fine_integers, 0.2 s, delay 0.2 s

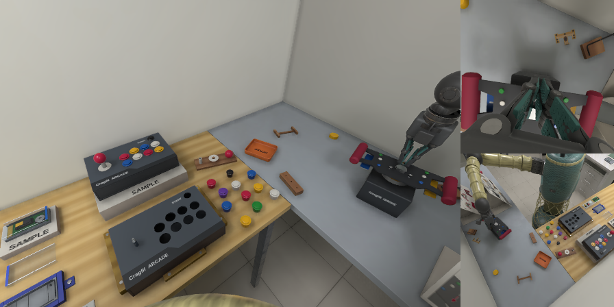R 765 -331 152, 11 -5 -99, -49 -87 -1, 6. Base. Camera 130 28 575, 71 26 -65, 34 -94 0
76467,-33131,15215,30088,-7958,1903,640,0,0,0

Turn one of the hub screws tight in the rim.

75663,-34033,15163,25512,-17223,1628,1662,3,1,0
